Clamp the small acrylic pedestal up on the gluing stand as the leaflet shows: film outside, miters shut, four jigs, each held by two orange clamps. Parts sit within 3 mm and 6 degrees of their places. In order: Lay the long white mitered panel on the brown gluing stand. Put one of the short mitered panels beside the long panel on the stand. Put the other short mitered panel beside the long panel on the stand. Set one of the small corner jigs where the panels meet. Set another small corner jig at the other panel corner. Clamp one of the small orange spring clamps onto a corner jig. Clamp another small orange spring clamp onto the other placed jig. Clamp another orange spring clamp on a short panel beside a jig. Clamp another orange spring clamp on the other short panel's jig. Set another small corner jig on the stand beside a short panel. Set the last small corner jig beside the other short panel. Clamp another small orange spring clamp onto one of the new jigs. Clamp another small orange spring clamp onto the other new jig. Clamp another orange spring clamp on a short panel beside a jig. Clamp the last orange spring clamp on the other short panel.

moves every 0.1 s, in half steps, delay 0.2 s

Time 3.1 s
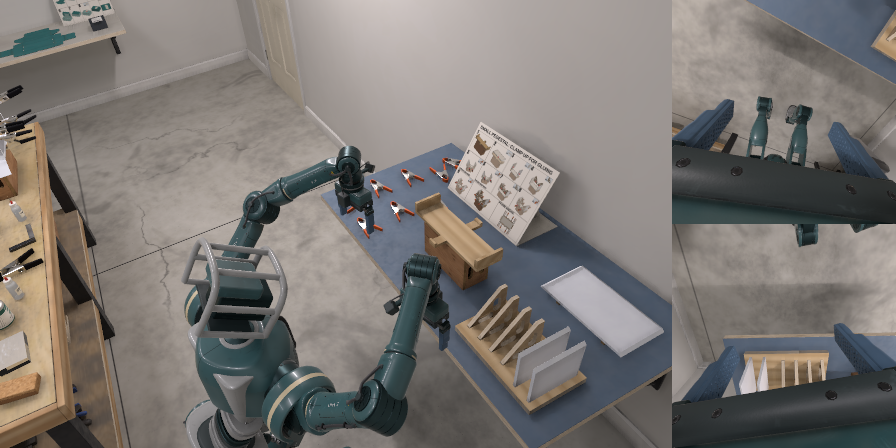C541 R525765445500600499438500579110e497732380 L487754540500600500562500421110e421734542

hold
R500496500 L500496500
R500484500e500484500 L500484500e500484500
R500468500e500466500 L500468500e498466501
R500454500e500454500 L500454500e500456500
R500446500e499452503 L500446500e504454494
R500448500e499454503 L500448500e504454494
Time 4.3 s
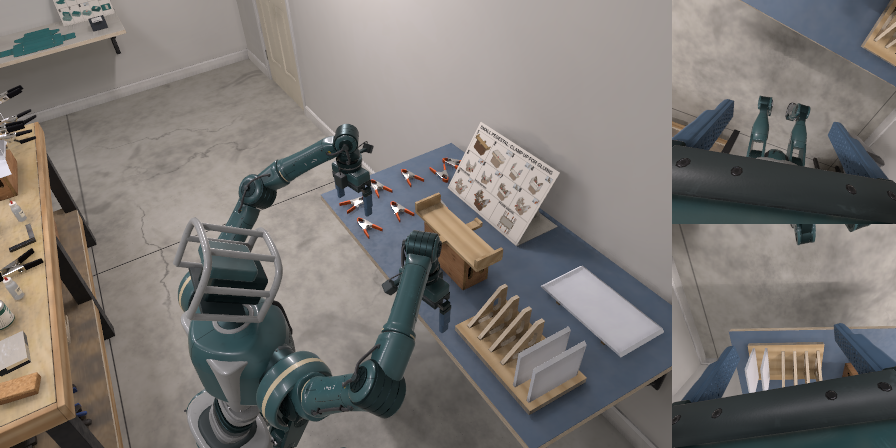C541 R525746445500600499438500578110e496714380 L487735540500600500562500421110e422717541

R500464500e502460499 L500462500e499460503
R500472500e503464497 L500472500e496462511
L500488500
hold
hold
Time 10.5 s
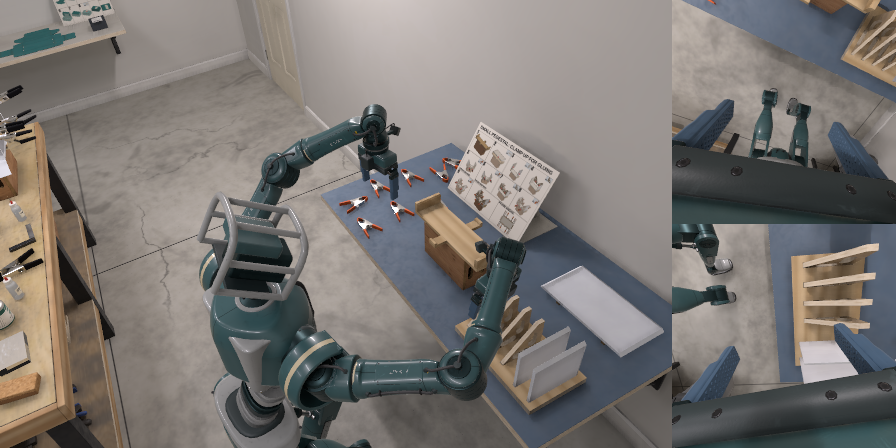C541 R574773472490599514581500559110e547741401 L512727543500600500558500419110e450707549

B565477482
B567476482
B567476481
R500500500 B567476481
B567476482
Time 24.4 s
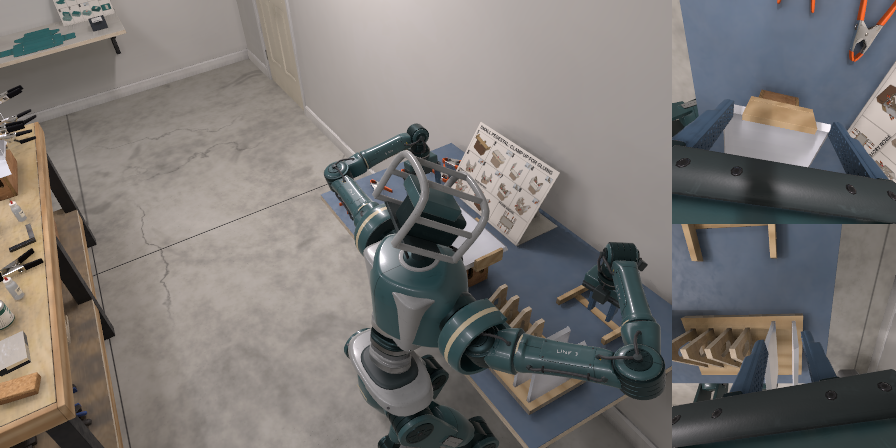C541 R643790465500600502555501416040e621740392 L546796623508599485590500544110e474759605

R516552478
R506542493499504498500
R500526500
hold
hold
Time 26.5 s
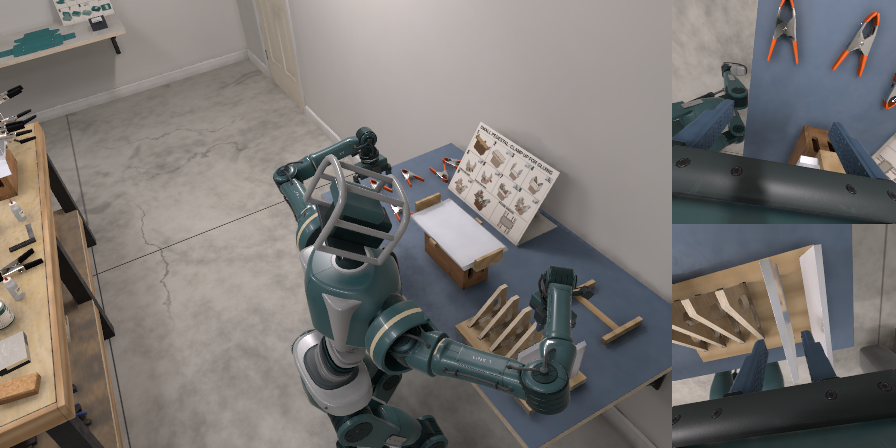C541 R606800463500600500545500411040e578744393 L504796626508599486589500545110e432759608

hold
hold
R500510500500500500496
R500520500
R498536501
R498548501499498498500
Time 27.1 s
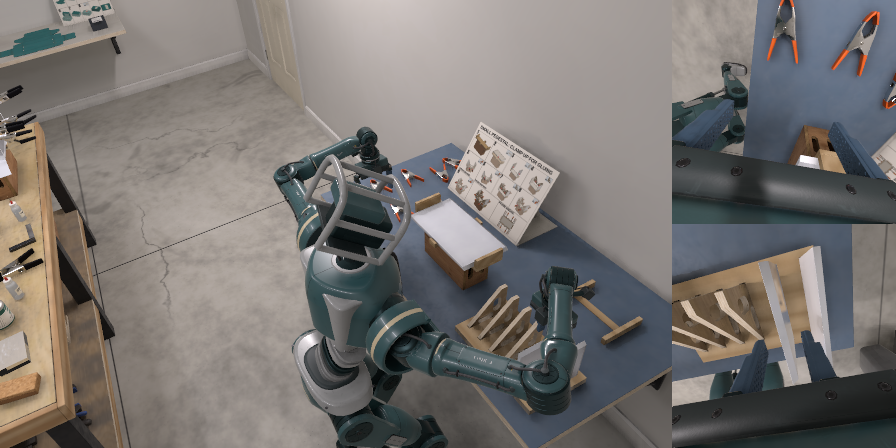C541 R606801463500600500545500411036e579745393 L504796626508599486589500545110e431759608

R499558498
R500558500497500499488
R500556500
R500550500500500500500
R499538498
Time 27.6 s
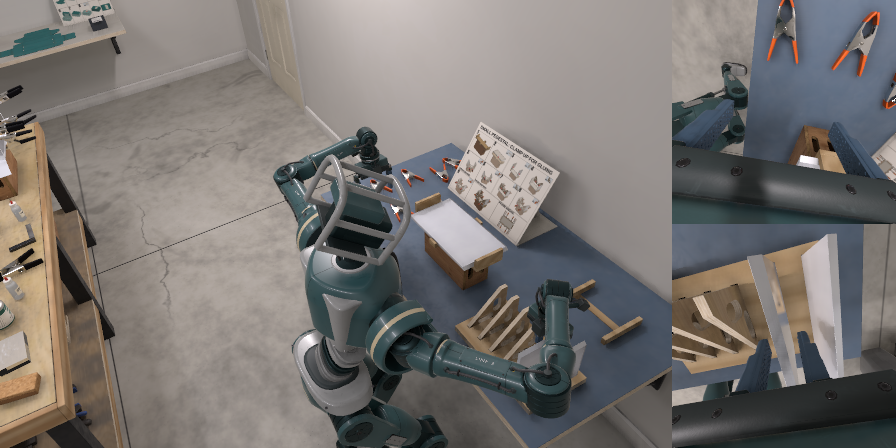C541 R606816463501600499545498411024e580749394 L504796626508599486589500545110e431759608

R500524500
R500512500
hold
hold
R500500500500500500476
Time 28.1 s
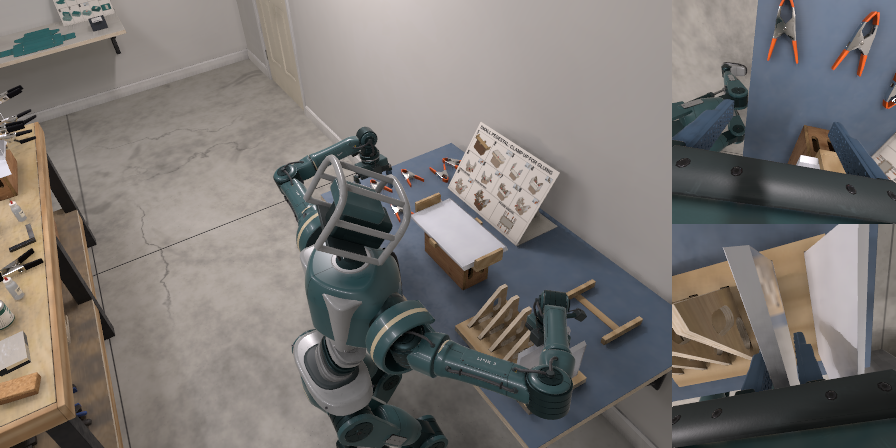C541 R606822463501600499546499411024e580751394 L504796626508599486589500545110e431759608

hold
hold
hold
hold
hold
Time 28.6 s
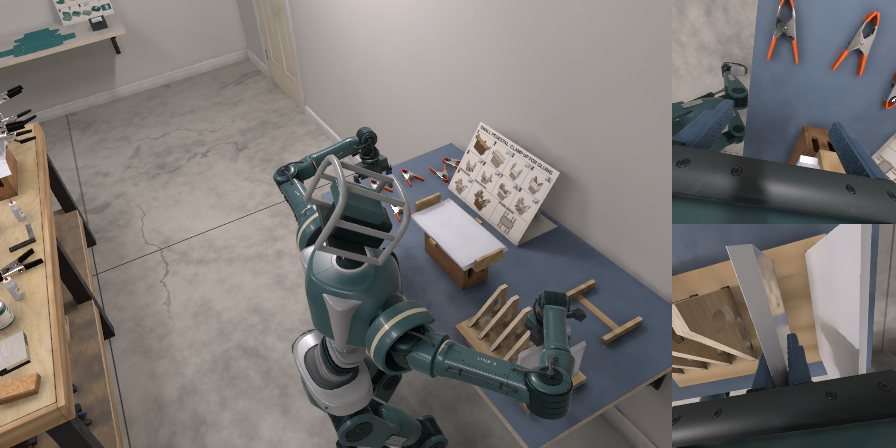C541 R606822463501600499546499411010e580751394 L504796627508599486589500545110e431759608

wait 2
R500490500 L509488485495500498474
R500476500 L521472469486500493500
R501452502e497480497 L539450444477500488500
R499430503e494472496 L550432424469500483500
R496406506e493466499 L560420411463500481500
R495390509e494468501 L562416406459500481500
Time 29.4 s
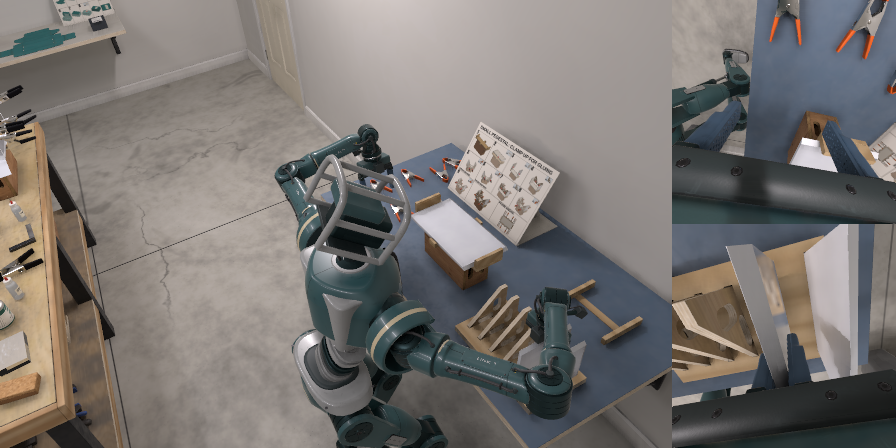C541 R606815463501600499546499411010e580748393 L509788618513596474589500545086e434756609

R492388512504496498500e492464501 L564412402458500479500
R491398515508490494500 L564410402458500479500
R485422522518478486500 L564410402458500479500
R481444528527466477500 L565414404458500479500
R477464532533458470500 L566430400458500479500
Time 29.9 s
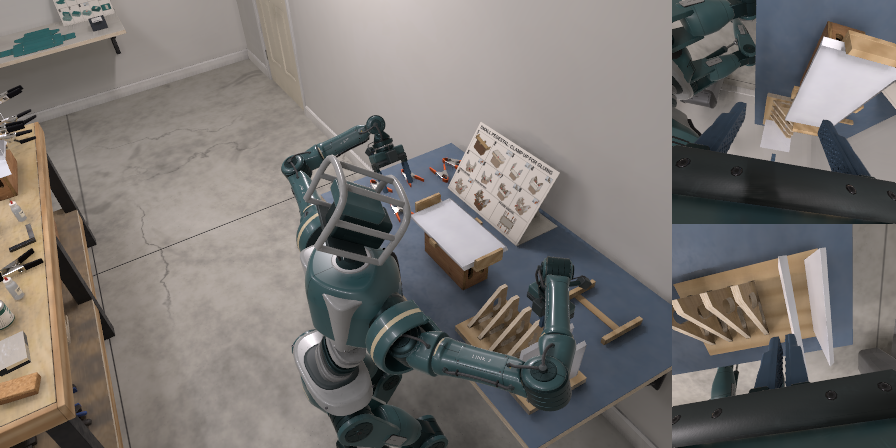C541 R604788466504600504550501413000e577740392 L525766593529577443590500544084e442750611

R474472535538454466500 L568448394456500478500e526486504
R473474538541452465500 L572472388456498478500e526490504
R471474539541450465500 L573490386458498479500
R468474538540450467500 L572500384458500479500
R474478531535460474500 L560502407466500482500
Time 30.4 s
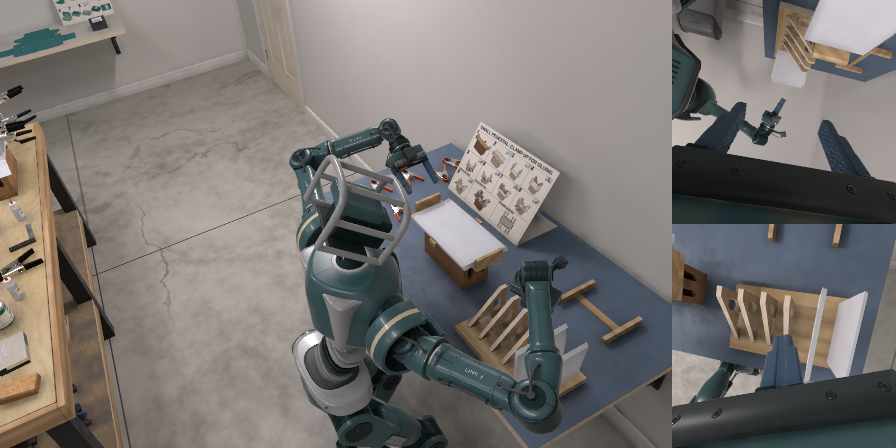C541 R597780475522588541581507442000e568747379 L543752566540544420590500544084e450747612

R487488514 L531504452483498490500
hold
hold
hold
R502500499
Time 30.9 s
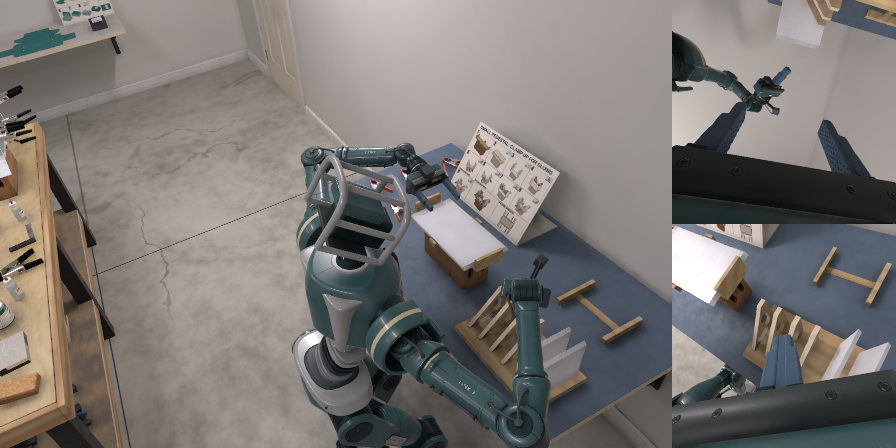C541 R592776480522575562593503463000e563751374 L552752550543524413590500545084e456748613

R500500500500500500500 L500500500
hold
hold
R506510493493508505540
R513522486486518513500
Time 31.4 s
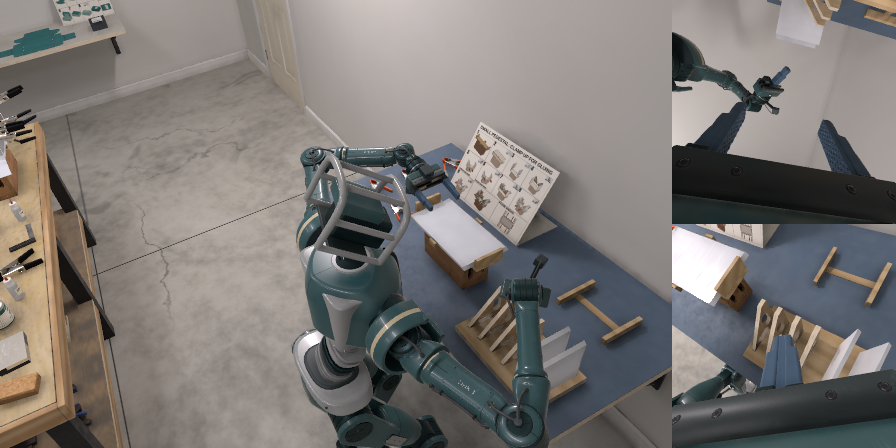C541 R593776480522576561593503463000e563751374 L552752550543524413589499545084e456748613

R522540475475530522500
R529554466467540530500
R532562458460548535500
R533564455458552538500
R531560456457550536500
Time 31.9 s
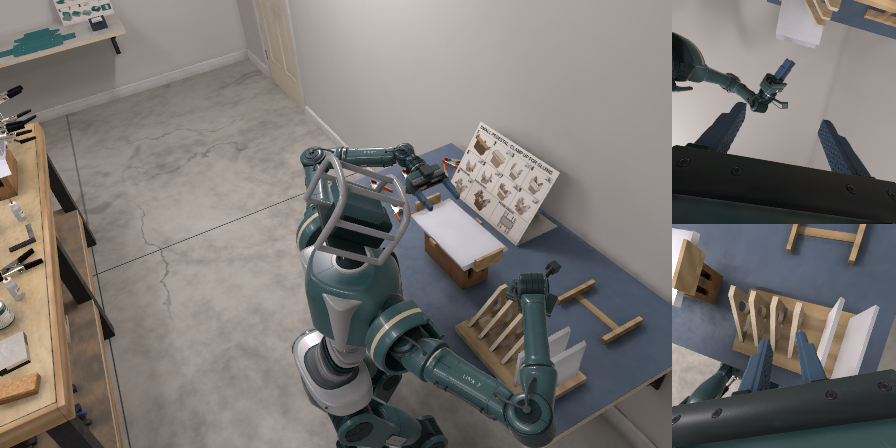C541 R600788472518593531573509432040e570748381 L552752550544524413589499545084e456748613

R528554459460546533500e537482551
R520542470470536526500e527488538
R513526479481524517500e518494527
R506514489491512508500
R501504497496504502500
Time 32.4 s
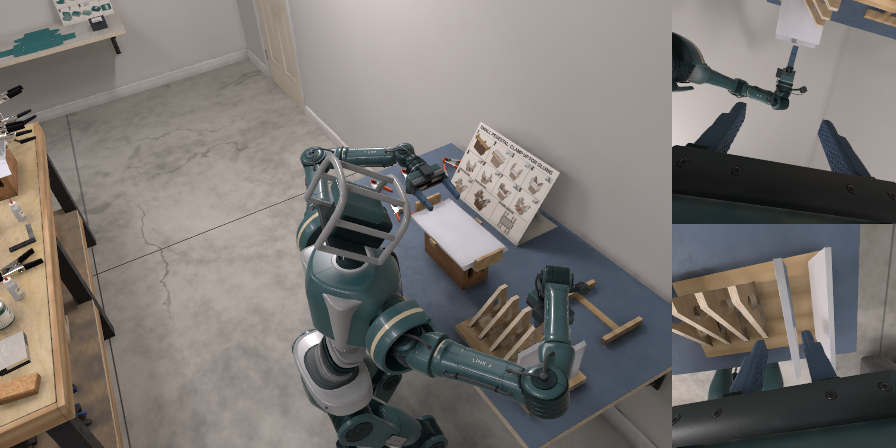C541 R605799464500600501545501411040e578745392 L552752551543524413589499545084e455747613

R500500500
hold
R500502500500500500496
R500508500
R500520500
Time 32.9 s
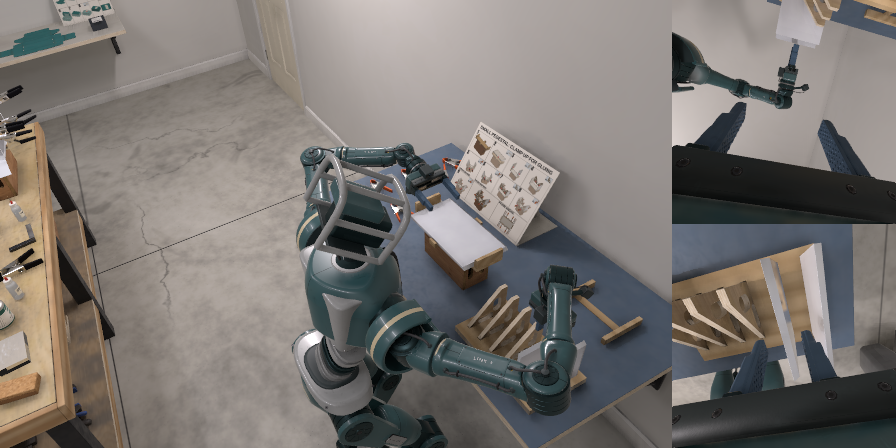C541 R605800463500600500545500411036e579745393 L552752551543524413589499545084e455747613

R502536499499498498500
R502550499
R502558499499498498500
R502560499499498498488
R502558499
